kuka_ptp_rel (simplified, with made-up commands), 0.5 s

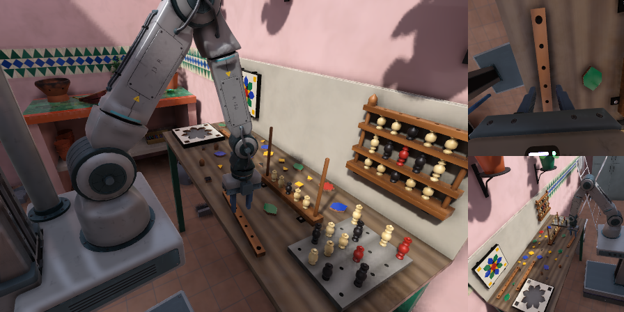R joints -3 32 -8 135 17 14 -96, 404 -25 55, -1 0 -100, 97 -23 -1, 40. Torso joints 557. Base. Camera 48 -505 564, 50 73 -48, 83 -56 1

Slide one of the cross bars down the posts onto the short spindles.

PTP_REL {A1 2.90, A2 5.90, A3 3.47, A4 -0.56, A5 0.69, A6 -5.70, A7 -0.69}
